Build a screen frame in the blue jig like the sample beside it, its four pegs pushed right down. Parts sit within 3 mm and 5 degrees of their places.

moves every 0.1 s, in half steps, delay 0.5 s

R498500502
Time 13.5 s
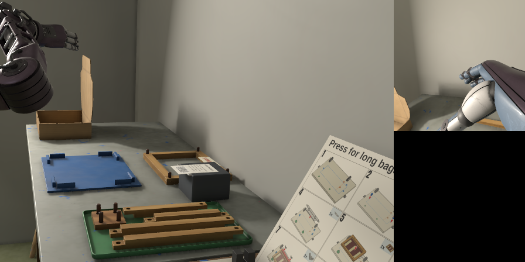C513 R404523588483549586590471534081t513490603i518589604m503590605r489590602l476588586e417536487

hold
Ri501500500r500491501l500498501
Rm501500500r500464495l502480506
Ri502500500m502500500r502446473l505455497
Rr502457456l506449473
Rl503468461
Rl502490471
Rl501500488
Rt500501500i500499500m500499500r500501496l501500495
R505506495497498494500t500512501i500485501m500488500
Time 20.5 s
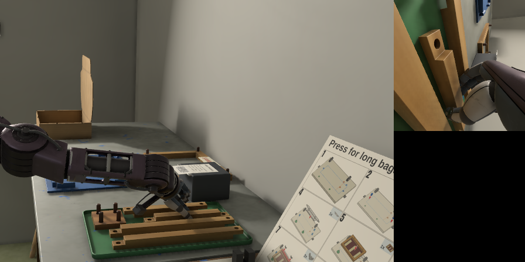C513 R497617529563576519470500595027t512519605i520560605m505559605r491534556l482533550e415570492

Rt504532488i499488496m499486494r500500497l501500498
Rt505538481i498482494m499481491
Rt503530487i498485495m499484493l501500498
R496484503t502525490i498487496m500486494r500500498l501500498
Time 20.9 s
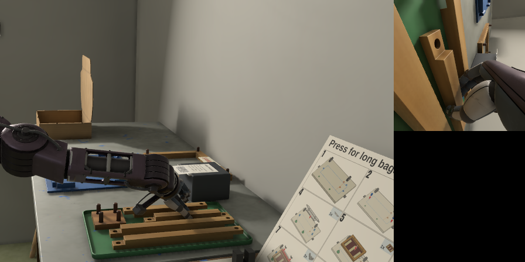C513 R497616530563576519470500595022t512521604i520556605m505556606r491534556l482533550e415570492

R498460502i499487496r500500498
R497430505r500500498l500500498e498470466
R491408510e499460458
R482402523500502500500t503528487i498486495m499485493r500500498l500500498e499460458
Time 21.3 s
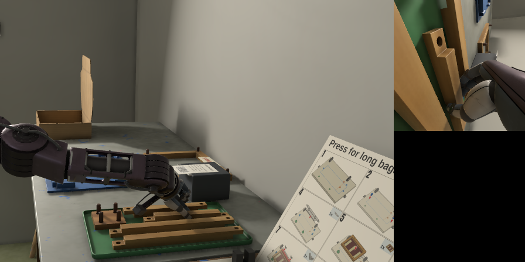C513 R497617529562576519470500595018t513526604i520556605m505556605r492534553l482533548e415570492

R474404541500504500500t503531485i498484494m499483492r500500498e496462464
R463418559502506500500t504534483i498483494m499482491r500500498l500501498
R454438575502508500500r500501498
R447460586500508500500
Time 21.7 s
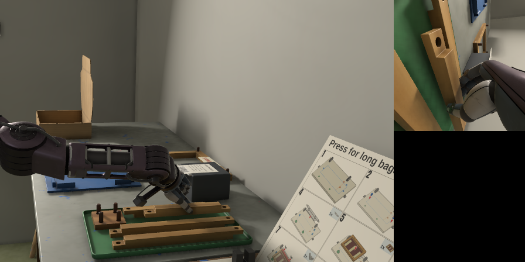C513 R497610530563576519470501595018t513525604i520556605m505556605r492533551l483533547e415567488

R444478592500508500500t503533483l500501499
R451490583502508500500t503532485i498484495m498483492r500501499
R459496568502506502500t502525489i498488496m498486494e506492513
R472498541500504502500t502521492i498490497m498488495l500501499e506492511
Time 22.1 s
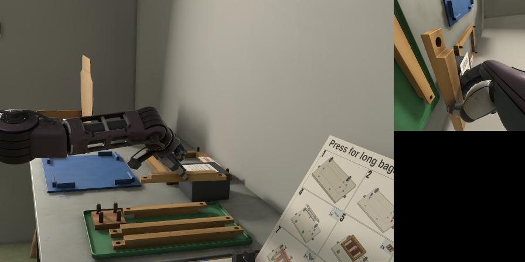C513 R493591537563576517473501596018t513525604i520556605m506556605r492533549l482533544e414559480

R487498518500502500500t502520492r499501499e503492504
R495500505i499491497
Rt502522492i499490497m500488495r500501500
Rt502525490i499488496m500487494r500501500
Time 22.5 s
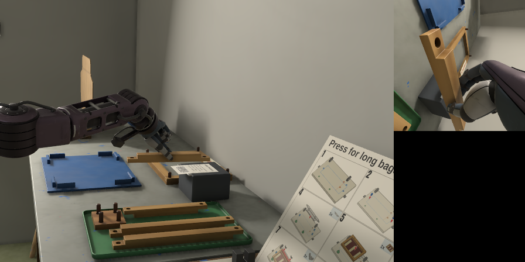C513 R483586554564575514479501598018t513525604i520556605m506556605r492534548l482534543e414557480

Rt502526490m500486494
hold
hold
hold
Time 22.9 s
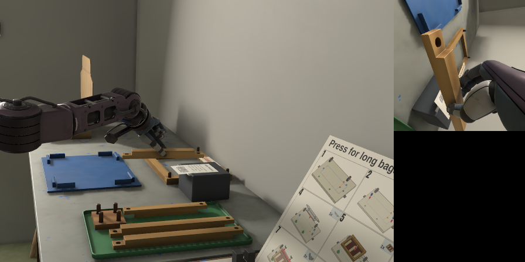C513 R480586559564576513481500598019t513525604i520556605m504556605r491536547l482535542e415555481

hold
B499500504
B497500516
B494500534
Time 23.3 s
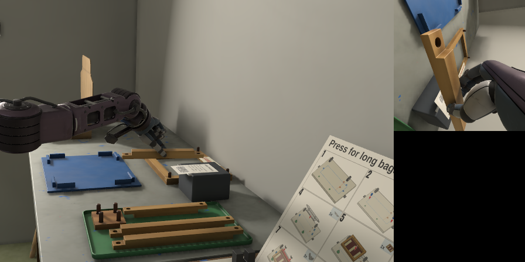C513 R480586559564576513480500598018t513525604i520556605m505555605r491536547l482535542e415555481

B490500551
R496498503 B488500562
R496498501 B487500567
B487500568
B487500564
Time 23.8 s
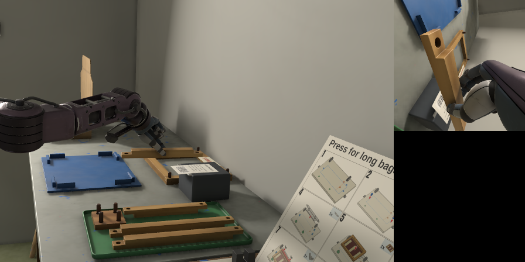C513 R479586563564576515478500597018t513525604i520556605m505555605r491536547l482535542e415555483

B490500552
B493500538
B496500521
hold
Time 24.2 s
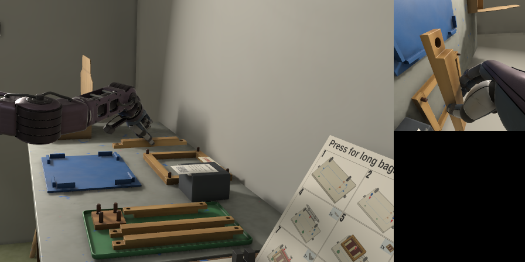C513 R465586595559576527458500591018t513525604i520556605m505555605r491536547l482535542e420556504

hold
hold
hold
hold
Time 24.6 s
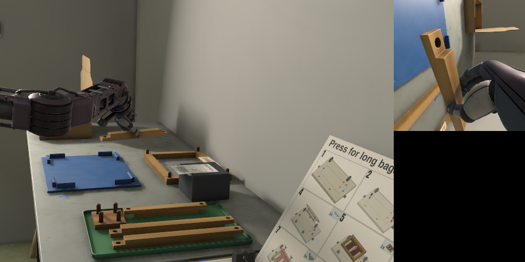C513 R455586611556576534448500585018t513525604i520556605m505555605r491536547l482535542e421556515

R476498516500502500500
R455498534500504500500
R430498556500508500500
R419498564500510500500
R410498570500510500500
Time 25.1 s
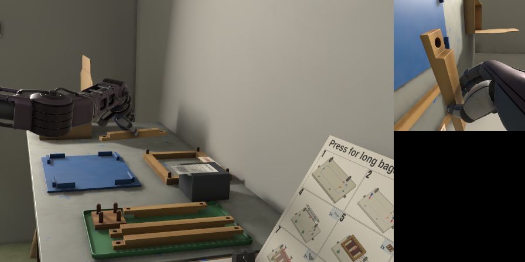C513 R455586611556576534448500585018t513525604i520556605m505555605r491536547l482535542e421556516

R409498572500510500500
R411498572502510500500
R412500569502510500500
R412504567500510500500
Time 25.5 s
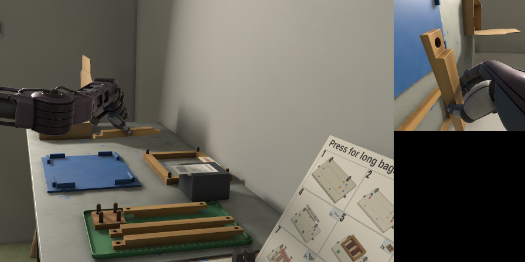C513 R448586617557576532450500587018t513525604i520556605m505555605r491536547l482535542e421555519

R414512567500510500500
R419532564500508500500e464518577
R428552557500508500500
R446576541
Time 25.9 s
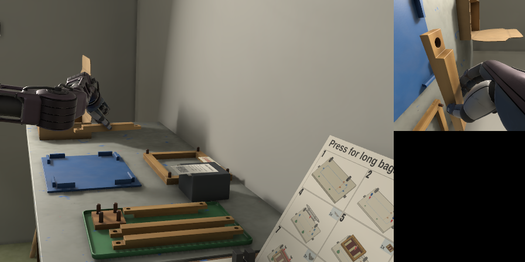C513 R430586631559576528457500590018t513525604i520556605m505555605r491536547l482535542e419556532

R464588526502504500500i498487496
R484582511t502529487i498485495m500485493
R492560503t502528488i498486495m500485494
R498532500t502526490i499487496m500486495
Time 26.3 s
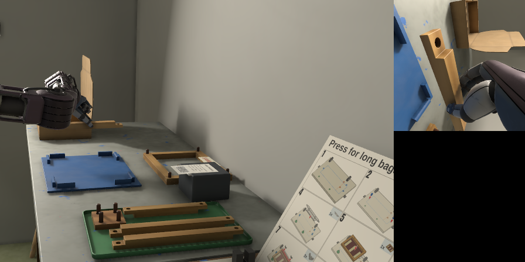C513 R414589644561576524463500593018t513525604i520556605m505555605r491536547l482535542e413559548

Rm499486494
R496500499
hold
Rt503524491i498489497m499487495
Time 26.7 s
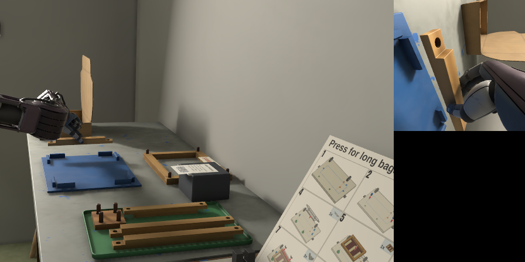C513 R406605651561576523466499594018t512525604i519556605m505555605r491536547l482535542e406569555

R505500495502500498500i498490497m499488495
R514502488505502495500t503523491
R516504485506504497500t502523492
R509506492
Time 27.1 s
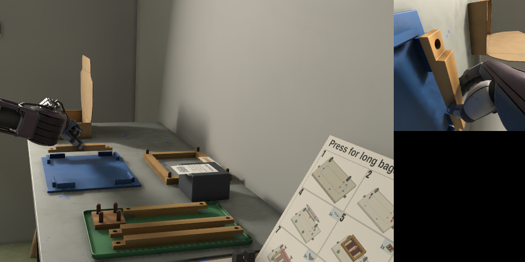C513 R406610651561576523466499594018t512524604i520555605m506556605r491536547l482535542e405572555

R500512498503502495500
R496520501504500487500
R494518499504502485500
R490508500503504491500
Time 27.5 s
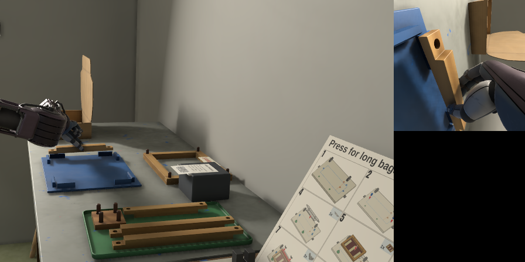C513 R407610650563574524466499594019t512524604i520555605m506556605r491536547l482535542e406572554

R490504500500504502500
R494506501498502511500
R498510502496500513500t504523492
R497508507495496509500
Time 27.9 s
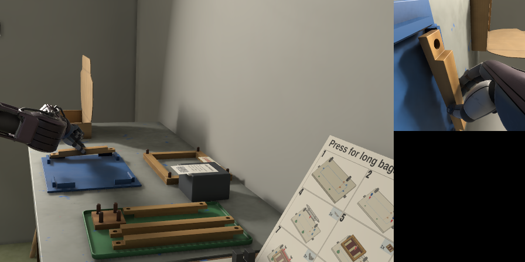C513 R408613649566571525467497594019t512524605i519555605m506555605r491536547l482535542e405575552

R497504507497494505500
R497500507500496502500t504525491
Rt504528488i499490496m499488494
Rt505531487i499489496m499487494
